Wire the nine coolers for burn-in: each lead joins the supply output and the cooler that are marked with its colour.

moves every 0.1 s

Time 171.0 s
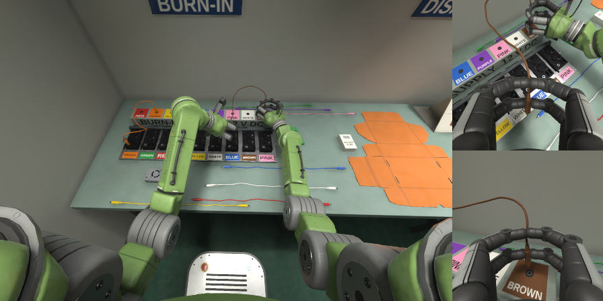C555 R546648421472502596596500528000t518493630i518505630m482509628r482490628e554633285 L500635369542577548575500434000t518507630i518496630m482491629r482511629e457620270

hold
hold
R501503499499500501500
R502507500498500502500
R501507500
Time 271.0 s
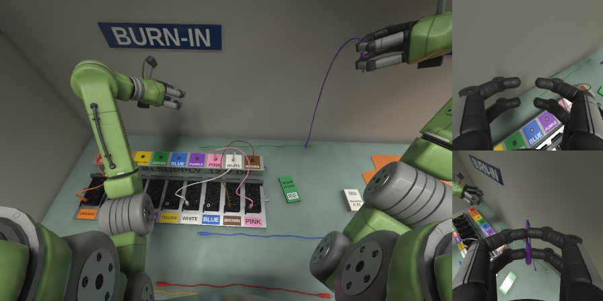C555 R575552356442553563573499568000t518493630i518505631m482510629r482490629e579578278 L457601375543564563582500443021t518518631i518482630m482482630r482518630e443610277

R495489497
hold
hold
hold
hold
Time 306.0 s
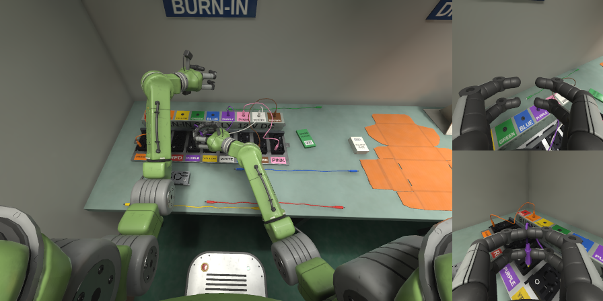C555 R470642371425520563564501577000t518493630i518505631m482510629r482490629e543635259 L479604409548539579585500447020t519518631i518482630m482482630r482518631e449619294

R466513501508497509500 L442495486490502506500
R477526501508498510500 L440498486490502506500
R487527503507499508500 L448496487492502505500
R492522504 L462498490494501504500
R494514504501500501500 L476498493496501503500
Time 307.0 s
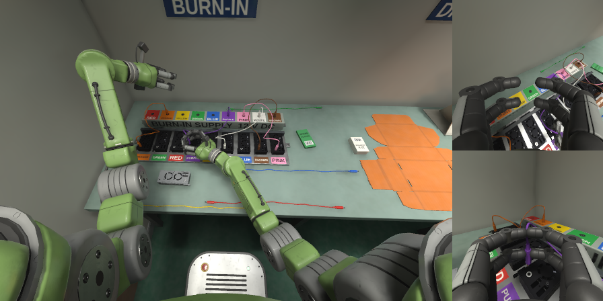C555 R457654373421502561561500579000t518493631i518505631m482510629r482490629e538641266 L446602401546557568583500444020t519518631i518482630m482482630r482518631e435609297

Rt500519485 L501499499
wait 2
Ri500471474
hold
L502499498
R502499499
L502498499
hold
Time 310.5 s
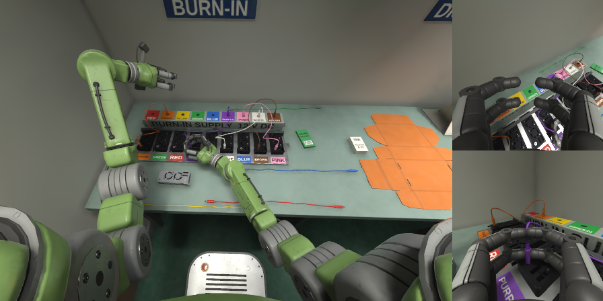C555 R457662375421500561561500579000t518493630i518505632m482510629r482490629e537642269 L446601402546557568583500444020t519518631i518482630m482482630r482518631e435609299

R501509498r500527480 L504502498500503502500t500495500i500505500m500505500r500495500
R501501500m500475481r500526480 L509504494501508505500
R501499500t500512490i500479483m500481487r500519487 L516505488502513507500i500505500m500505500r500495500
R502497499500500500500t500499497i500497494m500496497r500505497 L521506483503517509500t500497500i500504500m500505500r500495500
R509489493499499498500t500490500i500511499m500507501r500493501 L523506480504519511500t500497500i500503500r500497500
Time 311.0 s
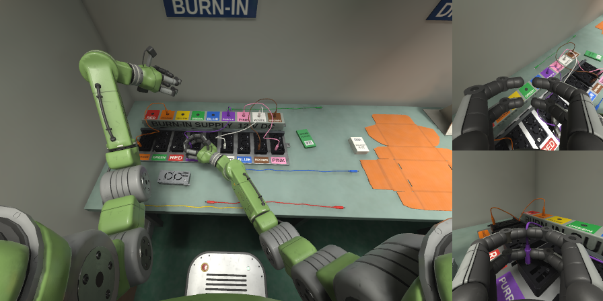C555 R457661373421503561561501579000t518492630i518505631m482510629r482490630e538641266 L453604396551560561571510431010t519513631i518487631m482487630r482513631e437610296

R516479487497498495500t500489500i500514499m500509501r500491501 L523505480504519511500t500500499i500503499m500503499r500497499
R515468488494496489500t500490502i500514501m500509501r500491501 L522505480503518510500t500494496i500511494m500510494r500490494
R512467493490495484500t500496501i500507501m500505501r500495501 L521505481502516509500t500500499i500502499m500502499r500498499
R522472497489495482500i500502500m500501500r500499500 L519506483502516509500t500496498i500507497m500507497r500493497
R540485496491495482500 L520508483503518510500t500501502i500495503m500496503r500504503
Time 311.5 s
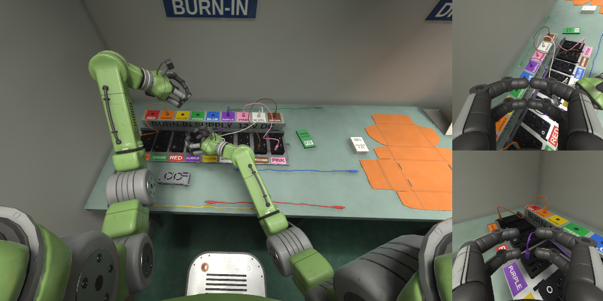C555 R466648369420528553555499583022t518481631i518519630m482519630r482481631e542636263 L464607386557567548542526413000t519510628i518494628m482493628r482507628e440611295

R553496494493495483500i500499500 L522508481503519511500t500501502
R558501492494494486500 L522507480503519511500
R559503490495494487500 L522507479503519511500
R559505490496494487500 L522507479503519511500
R558505491496494488500 L521507480503519510500
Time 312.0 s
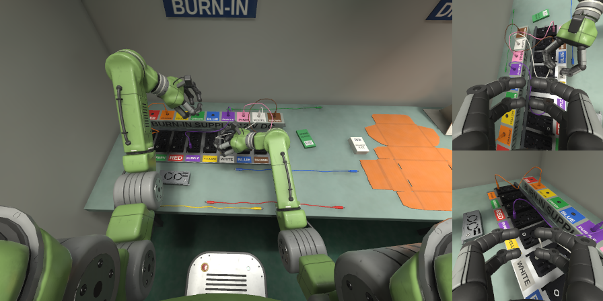C555 R497649364427554542546493588021t518481631i518518630m482518630r482481631e548631263 L475612375556576532503537407005t519511630i518490630m482490631r482510631e446610293

R557505492496494488500 L521507480503519510500
R557505492496495487500 L521508480503519511500
R558505491496495487500 L520509480503519511500
R558506490495494487500e507495507 L520509480503518511500e513493493
R557506491495494487500e507498509 L520511480503518511500e513491490
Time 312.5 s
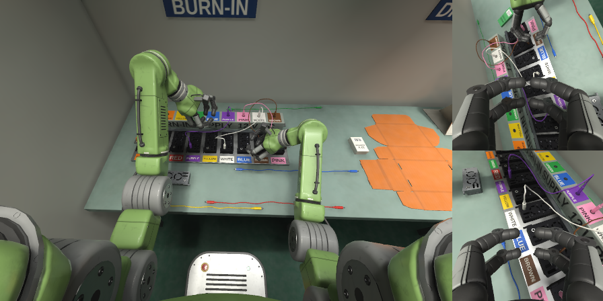C555 R529653360439573531536490593021t518481631i518518630m482518630r482481631e554628267 L486618364548586518463539416005t519511630i518490630m482490631r482510631e453609289

R557505492496494488500e508499510 L519513480503519511500e513493489
R558505492496494488500e509500509 L519516479503519511500e512496489
R558506491495494487500e509500510 L519518480503519511500e512498488
R558506491495493487500e509499510 L519521480503519511500e512500488
R557505492495493487500e510498510 L519523480503519510500e511504488
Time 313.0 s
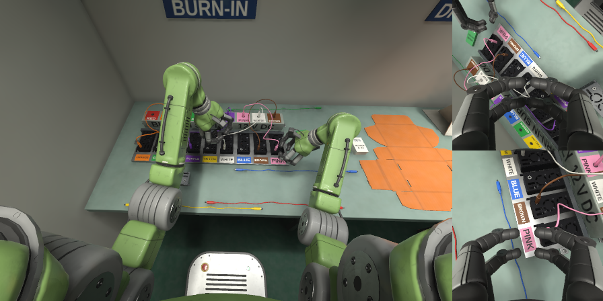C555 R558657355454586521526490596021t518481631i518518630m482518630r482481631e562627274 L495627354536593510431533436005t519511630i518490630m482490631r482510631e459608282

R557505492495494488500 L518525480503518510500e511506488
R558505492495494488500 L518528480503518511500e511508488
R557506491496494487500 L518531481503519511500e510511488
R557506491496494487500 L517533481503519510500
R557505491496494487500 L517533481503519510500
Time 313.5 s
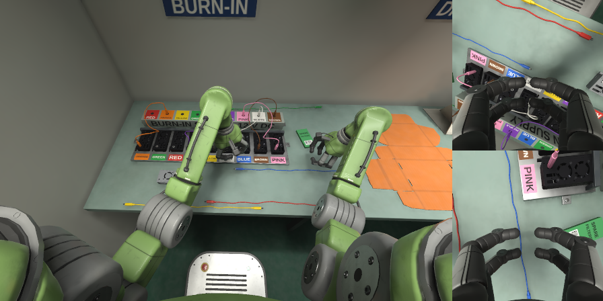C555 R594659350476597509513494599021t518481631i518518630m482518630r482481631e572622281 L506643343517598505406518470005t519511630i518490630m482490631r482510631e465612275

R556505491497494487500 L517534482504518511500
R557506491497495487500 L517536482504518511500
R554511492497495488500e516490507 L515538486503516509500
R549521493497495489500 L510541494502512506500
R538527495498496492500 L505537502501507503500
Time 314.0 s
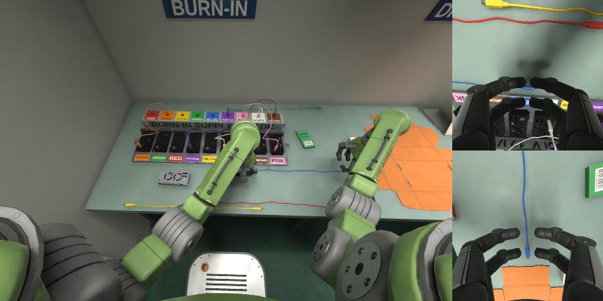C555 R625667345497600500503500600021t518481631i518518630m482518630r482482631e581621285 L514665336501600508400501501005t519511630i518490630m482490631r482510631e469624271

R524527498 L501528508
R513520500501499498500e504503502 L500516509e502509506
R506513500e503502499 L499508505
R502506499e502502500 L499503502
Re501501500
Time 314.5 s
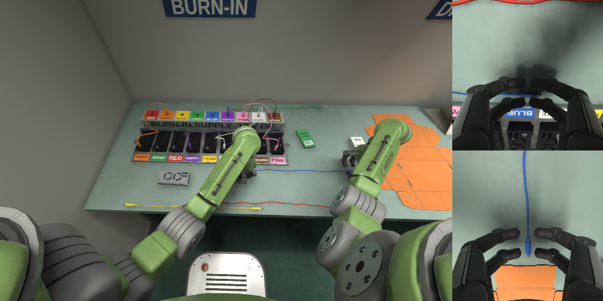C555 R634676344500600500502500600021t518481631i518518630m482518630r482482631e584621285 L515673339500600508400500503005t519511630i518490630m482490631r482510631e470627272

R499500500 L499500500
hold
hold
hold
hold
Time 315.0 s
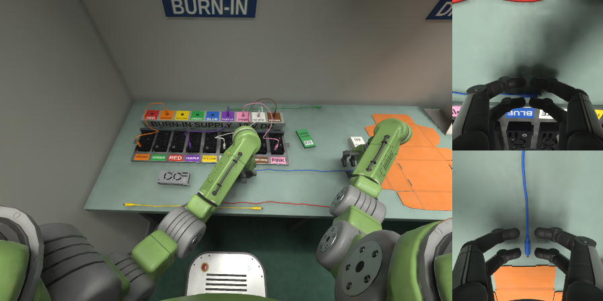C555 R634676344500600500502500600021t518481631i518518630m482518630r482482631e584621285 L515674339500600508400500503005t519511630i518490630m482490631r482510631e470627273

hold
L498499499
R497498499 L497499499
hold
L498500499
R498499499
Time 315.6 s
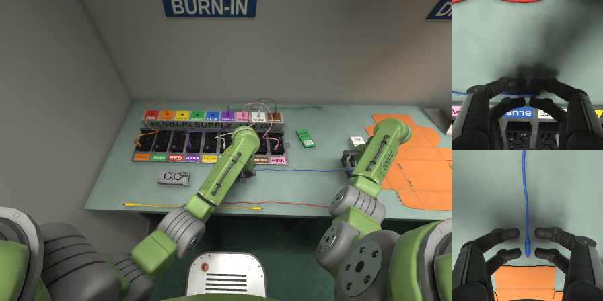C555 R633676344500600500502500600021t518481631i518518630m482518630r482482631e584621285 L514674339500600508400500503005t519511630i518490630m482490631r482510631e470627273

hold
R499499499
L499501503501501500500
L499503507
L498503509500501500500
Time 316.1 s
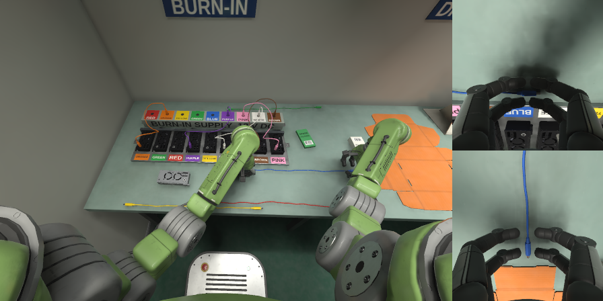C555 R633676344500600500502500600021t518481631i518518630m482518630r482482631e584621285 L514675342500600509400500504005t519511630i518490630m482490631r482510631e470627273

L498504509500502500500
L498504509
L498504508500501500500
L499505505
L499509501
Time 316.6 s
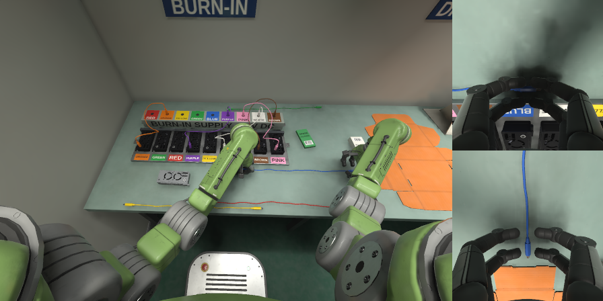C555 R633676344500600500502500600021t518481631i518518630m482518630r482482631e584621285 L514677346500600508400500506005t519511630i518490630m482490631r482510631e471627277

L499509499
L499505498
L499502489
L498501479
L498500474
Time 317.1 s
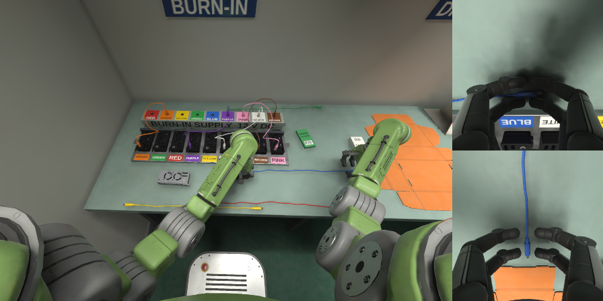C555 R633676344500600500502500600021t518481631i518518630m482518630r482482631e584621285 L513680340500600509400500506005t519510630i518490630m482490631r482510631e470629273

L497499474
L498494483
L499489495500498500500t500502500i500498500m500498500r500502500
L503489499499484499500t500508500i500492500m500492500r500508500
L506492498498468498500t500507500
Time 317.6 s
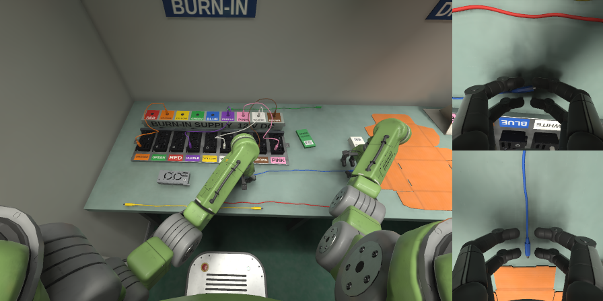C555 R633676344500600500502500600021t518481631i518518630m482518630r482482631e584621285 L514677335500600509400500496010t519513630i518488630m482488631r482512631e468629269

L507494498498459498500
L506494498498458498500
L505495499498457498500
L505498500498457498500
L505500501498457498500
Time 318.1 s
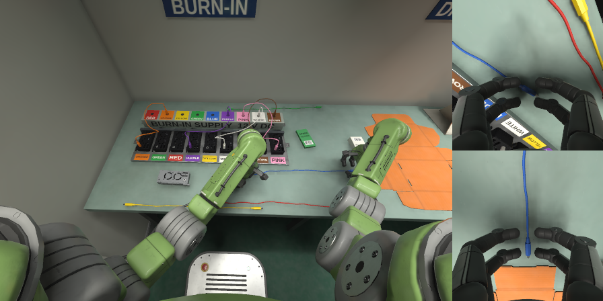C555 R633676344500600500502500600021t518481631i518518630m482518630r482482631e584621285 L517675335498600503439502421020t519518630i518482630m482482631r482518631e471623272

L504502501498458498500e504494506
L502502502499463498500e503497505
L501502501499470498500
L500501501499480498500
L499500500500489499500
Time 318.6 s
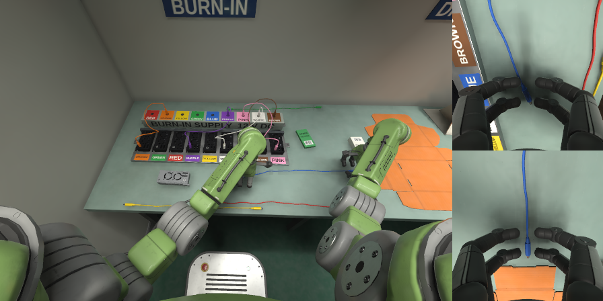C555 R633676344500600500502500600021t518481631i518518630m482518630r482482631e584621285 L519676336500600500490500400020t519518630i518482630m482482631r482518631e472620274

L500499499500494500500
L500500499
hold
hold
hold
R498501499 L500500501500494499500t500501500i500499500m500499500r500501500
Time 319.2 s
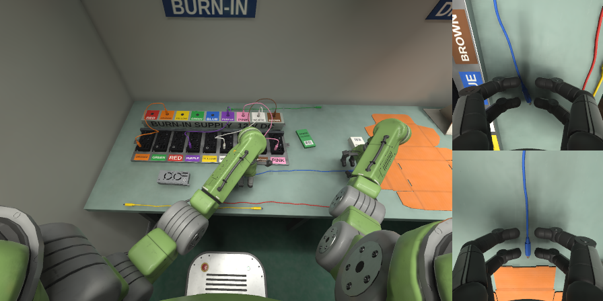C555 R633676344500600500502500600021t518481631i518518630m482518630r482482631e584621285 L519676336500600500494500400020t519518630i518482630m482482631r482518631e472620274

R497503499 L502501503500487499500
R497502499 L504501505500485500500
R498500499 L504502504501487500500
R499504499 L501505502501492500500
R499508499 L499509499
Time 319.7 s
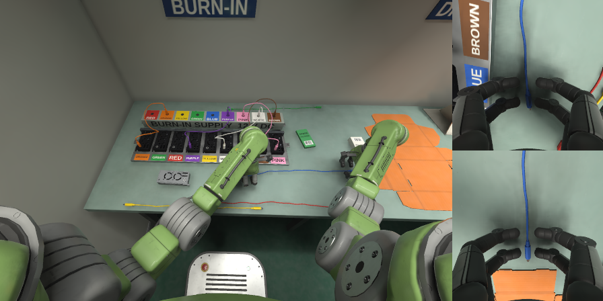C555 R632678344500600500502500600021t518481631i518518630m482518630r482482631e583622284 L521678338500600500516500401022t519519630i518481630m482481631r482519631e474619276

R499508499 L499509499
R499505500 L499507500
R499503499
L499501499
hold
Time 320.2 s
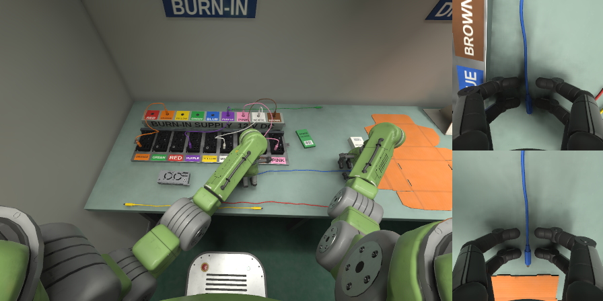C555 R633681345500600500502500600020t518482630i518518630m482518630r482482630e584623285 L521681338500600501516501401022t519519630i518481630m482481630r482519630e474620276

Rt500502500i500498500m500498500r500502500 Lt500497500i500502500m500502500r500498500
Rt500504500i500495500m500495500r500505500 Lt500495500i500505500m500505500r500496500
hold
Rt500503501i500496501m500496501r500504501 Li500505500m500504500r500496500
Rt500503501i500496501m500496501r500504501 Lt500498501i500505501m500504501r500496501
Ri500496501m500496501r500504501 Lt500498501m500504501r500496501
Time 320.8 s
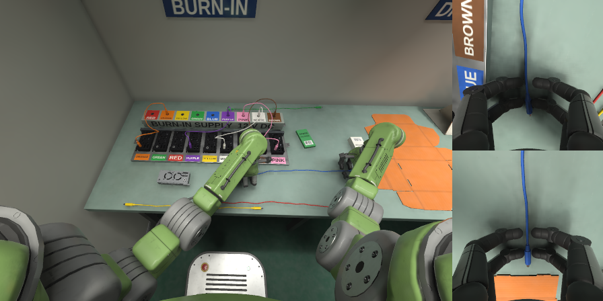C555 R633681345500600500502500600011t518486630i518513630m482514630r482487630e584623285 L521681338500600501516501401012t519514630i518486630m482486630r482515630e474620276

Rt500503500i500495500m500495500r500505500 Lt500497500i500505500m500504500r500496500
Rt500504500i500495500m500500499r500500499 Lt500496500i500505500m500505500r500498500
Rt500504500i500495500 Lt500496500i500505500m500500499r500501500
Rt500504500i500495500r500499500 Lt500496500i500505500m500499500
R499501499500500501500t500504500i500495500 Lt500496500i500505500m500499500
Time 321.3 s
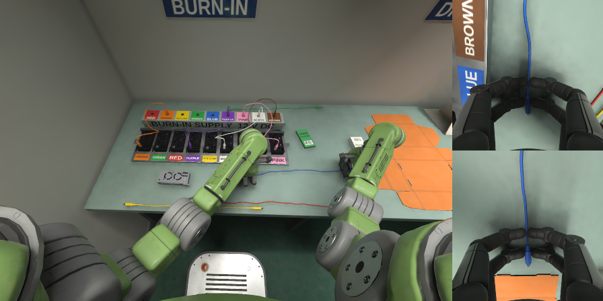C555 R633680345500600500502500600000t518491631i518507631m482513630r482488630e584623285 L521680338500600501516501401000t519509631i518493631m482488631r482513630e474620276

Rt500504500i500495500 Lt500496500i500505500
Rt500500499i500498499r500501499 Lt500496500i500506500
Rt500507495i500488492m500488494r500513493 Lt500497497i500507496m500506497r500494497
Rt500514489i500478483m500478486r500523485 Lt500489491i500518487m500517489r500483490
Rt500519485i500472476m500473479r500527479 Lt500482485i500527477m500526481r500474481
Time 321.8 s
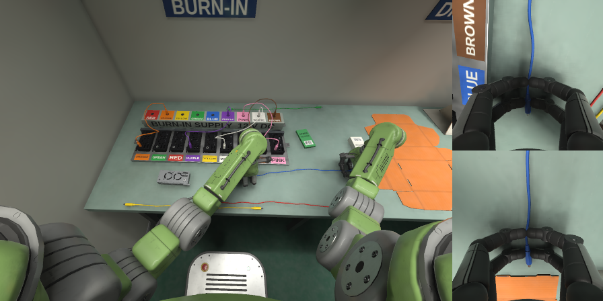C555 R633681345500600500502500600000t518492630i518505630m482510629r482490629e584622285 L521680338500600501516501401000t519508631i518494631m482490629r482511629e474620276

Ri500473477m500474481r500526480 Lt500481484i500528475m500526479r500474480
R498496498 L500497498t500481485i500528476m500526480
R497490498 L501491498r500474481
R497484499 L501485500t499482486
R496482500 L501483500
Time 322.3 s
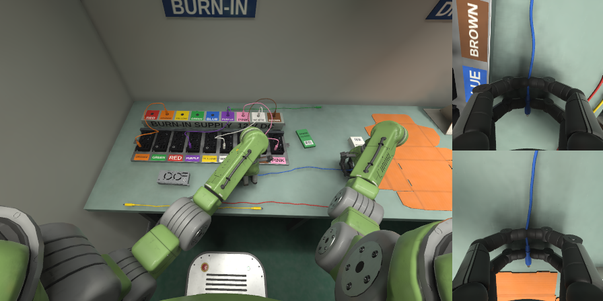C555 R632677344500600500502500600000t518493630i518505630m482510629r482490629e583622284 L521677338500600501516501401000t519507630i518494630m482491629r482511629e474618276

R497487499 L500487500
R498494499 L500494499
hold
hold
hold
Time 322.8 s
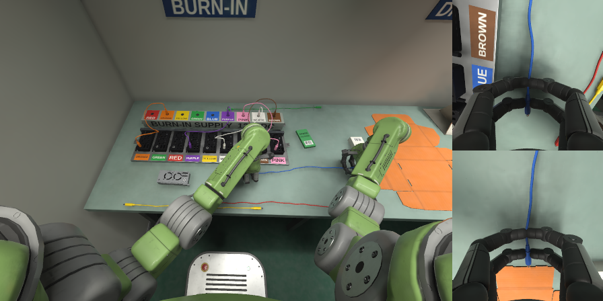C555 R631674344500600500502500600000t518493630i518505630m482510629r482490629e583621285 L522674338500600501516501401000t518506630i518495630m482491629r482511629e475617277

hold
R497486499 L500486500500499499500
R493471501501502502500 L500472502501498498500
R487456506504508506500e502490503 L495456509504494494500e495490501
R482445512506514511500 L488445516507489489500
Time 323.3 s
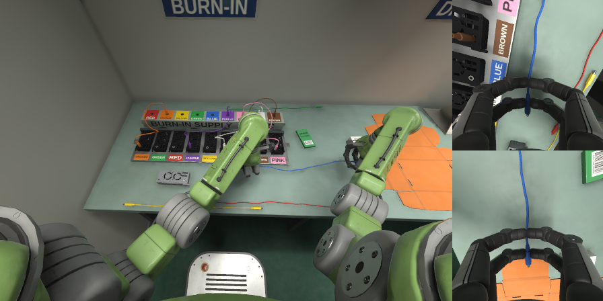C555 R627660347494600505510496599000t518493630i518505630m482510629r482490629e583618285 L521659341507600505523503403000t518506630i518495630m482491629r482511629e473613277

R479440516508518516500 L482440522509485486500
R477439518510520518500 L479441525510484484500
R477440519510521518500 L478442525511483483500
R478440519510522519500e503461495 L478442525511483483500e486495502
R478441518511522519500 L478443525511483484500
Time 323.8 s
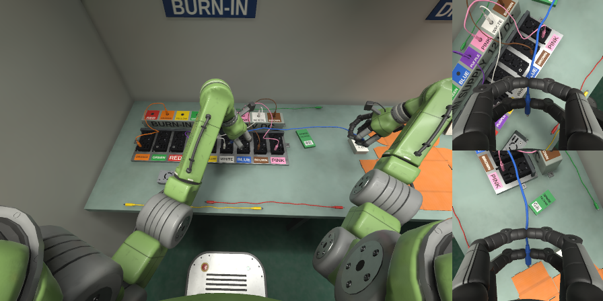C555 R615629358469590530549488586000t518493630i518505630m482510629r482490629e586600285 L511628356531590530554509416000t518506630i518495630m482491629r482511629e464610275

R478441518511522519500 L478442525511483483500
R478443517510522519500 L477444524511483483500e491498508
R478441517511522518500 L477443524511483483500e492498511
R478442517511521518500 L477444524511483483500
R480446515510519517500 L478447522511484484500
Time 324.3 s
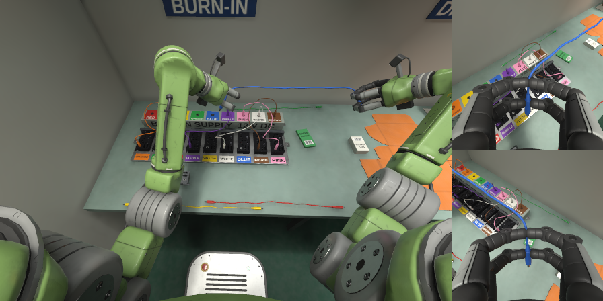C555 R603595369461569561582497557000t518493630i518505630m482510629r482490629e584590281 L499595371543569559579502439000t518506630i518495630m482491629r482511629e459606279

R487467508506512511500 L486467513507490490500
R495489502503504504500 L495489503503496497500
hold
hold
R501500499500500500500 L499500499
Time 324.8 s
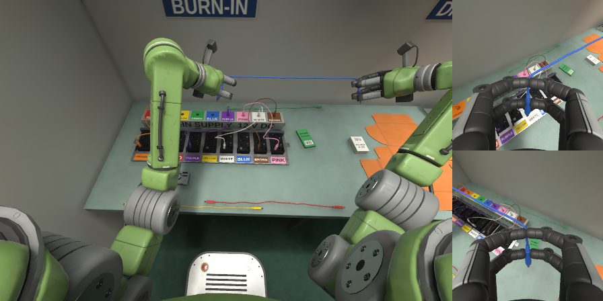C555 R601590371461564566586500551000t518493630i518505630m482510629r482490629e582590280 L497590373543564564583500444000t518506630i518495630m482491629r482511629e458605280

B502505500
B506517500
B511531499
B516542499
B519550500
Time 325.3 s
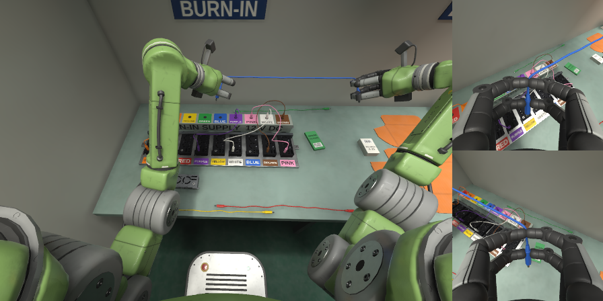C555 R600590372461564566586500551000t518493630i518505630m482510629r482490629e583590280 L496590374542564564583501445000t518506630i518495630m482491629r482511629e459605280

B520555500
B520555499
B519551499
B517544499
B513535499
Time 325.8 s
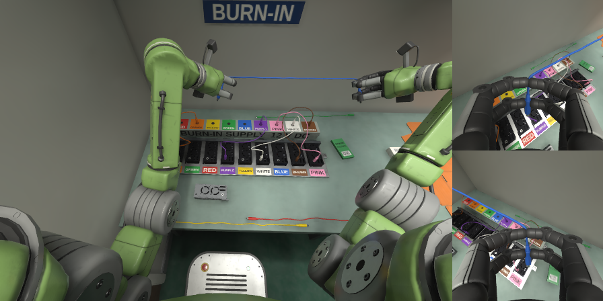C555 R602590371461564566586500551000t518493630i518505630m482510629r482490629e586590279 L498590373543564564583500444000t518506630i518495630m482491629r482511629e461605279

B508522500
B503509500
R505500496
hold
hold
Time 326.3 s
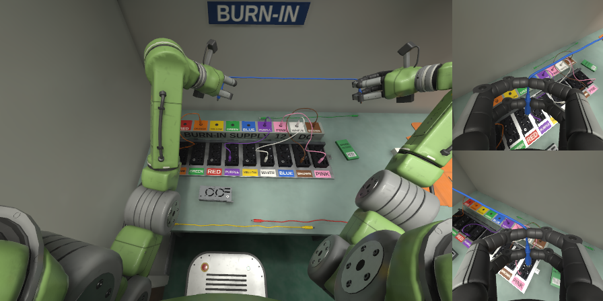C555 R601590371461564566586500551000t518493630i518505630m482510629r482490629e581590280 L497590373542564564583501444000t518506630i518495630m482491629r482511629e457605281

hold
hold
hold
hold
hold
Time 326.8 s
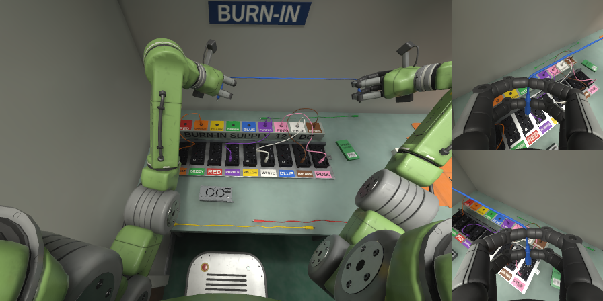C555 R602590371461564566586500551000t518493630i518505630m482510629r482490629e583590280 L497590373543564564583500444000t518506630i518495630m482491629r482511629e459605280

hold
hold
R498499499
R497499499 L498500500
R495504497 L504502505502501498500
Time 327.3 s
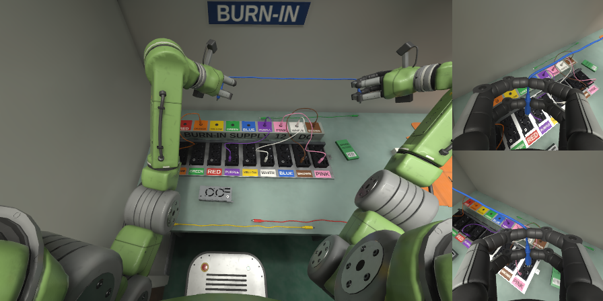C555 R601590371461564566586500551000t518493630i518505630m482510629r482490629e582590280 L498590374543564564583500444000t518506630i518495630m482491629r482511629e458605280

R492510493499499499500 L513506512505503496500
R487518489498498499500 L524510521509505493500
R482525487498497498500e489522492 L532515528512507490500e502510503
R480528486497497498500 L535517531513507489500
R480528485497497498500 L534519531514507489500
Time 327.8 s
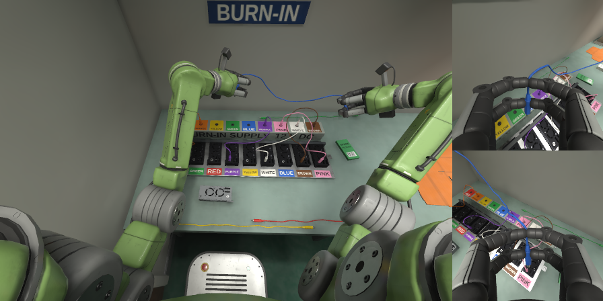C555 R593602365461568562584499554000t518493630i518505630m482510629r482490629e576598275 L514597388558544568576499435000t518506630i518495630m482491629r482511629e460610282

R480528485497497498500 L532525529514507488500
R479529485497497499500 L528534526514506488500
R480528485497497499500 L521543519513504489500
R480528484497497498500 L513549512511503490500
R480528484497497498500 L506554505509501491500
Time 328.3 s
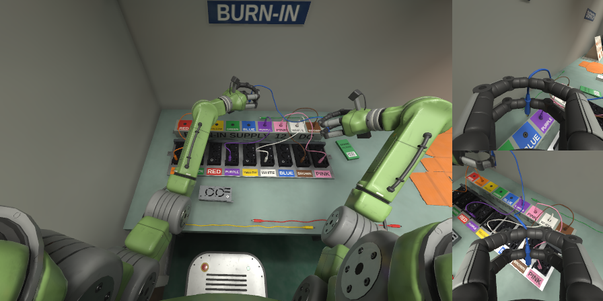C555 R584617357460572557582499558000t518493630i518505630m482510629r482490629e567607266 L526615399570519569570500429000t518506630i518495630m482491629r482511629e461622284

R480528485497497498500 L500555500508500492500
R480529485497497498500e489524489 L498557498507500493500e498515495
R481528485497497499500 L498554499507500494500
R485522488498498499500 L501543503504499496500
R489516492498498499500 L506528506
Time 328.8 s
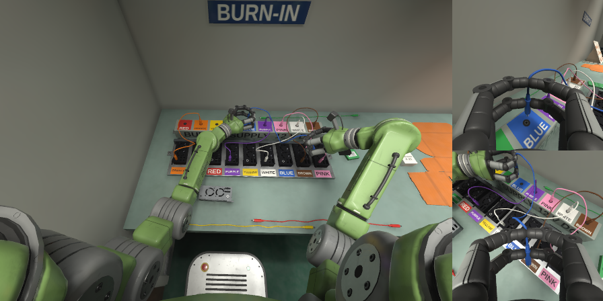C555 R574633350460576552579500561000t518493630i518505630m482510629r482490629e560617259 L527645401571503570570499429000t518506630i518495630m482491629r482511629e461632283

R493510494 L506515505501500500500
R496505496 L504508502
L502502500
R498499498
L500499499
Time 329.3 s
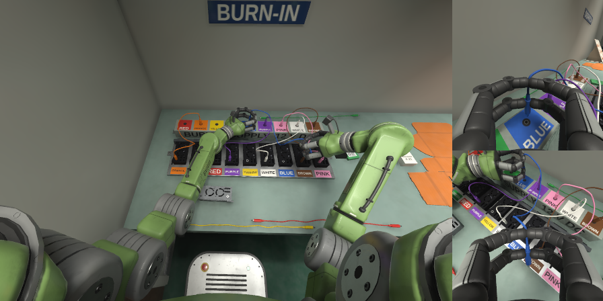C555 R572635348460576550578500562000t518493630i518505630m482510629r482490629e559618257 L529648402571502570570500429000t518506630i518495630m482491629r482511629e462632285

hold
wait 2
L499499499
L499501499
L498504500
L498506501
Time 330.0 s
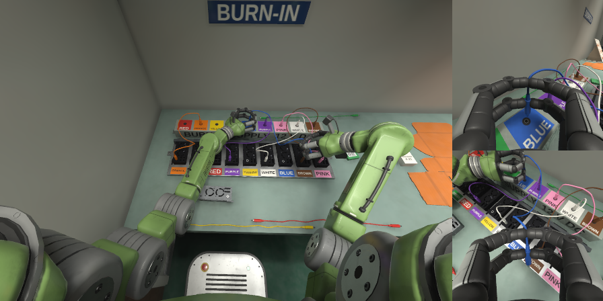C555 R572635348460576550578500562000t518493630i518505630m482510629r482490629e559618257 L529649403571503570570500429000t518506630i518495630m482491629r482511629e462632286

L499506500
L499506499
L499504499
L499505499
L499507498
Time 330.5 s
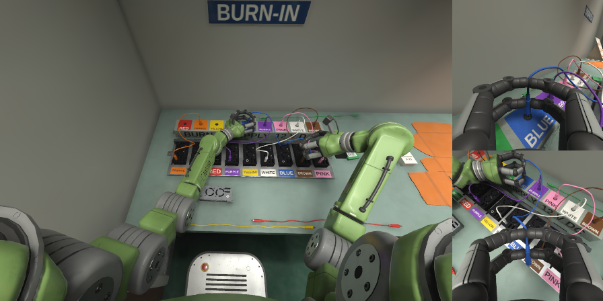C555 R572635348460576550578500562000t518493630i518505630m482510629r482490629e559618257 L529653403571502570570500429000t518506630i518495630m482491629r482511629e463633287

L498509498
L498509498
L498509498
hold
L499506499
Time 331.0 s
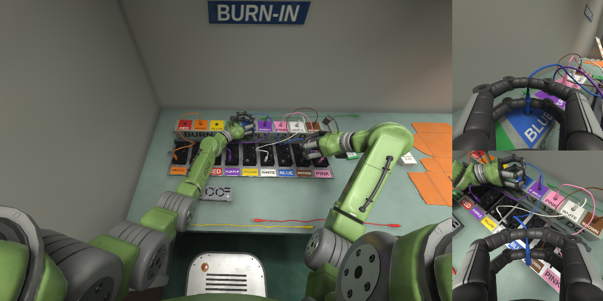C555 R572635349460576550578500562000t518493630i518505630m482510629r482490629e559618258 L529655403571502570570500429000t518506630i518495630m482491629r482511629e463633288

hold
hold
hold
L498511498
L498517497
L498520496
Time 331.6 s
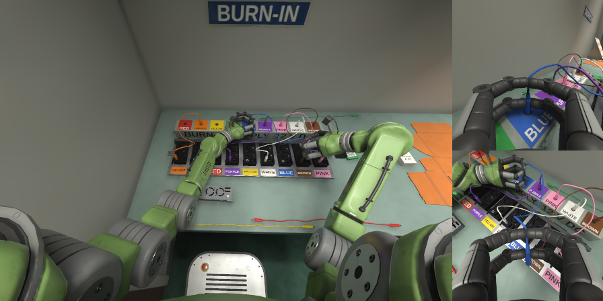C555 R572635349460576551578500562000t518493630i518505630m482510629r482490629e559618259 L529655404571501570570501429000t518506630i518495630m482491629r482511629e463633290

hold
L499510498
L500500499i500527477m500525481
L500498499t500488490i500519484m500519487r500481487
Lt500501497i500502495m500504496r500495496
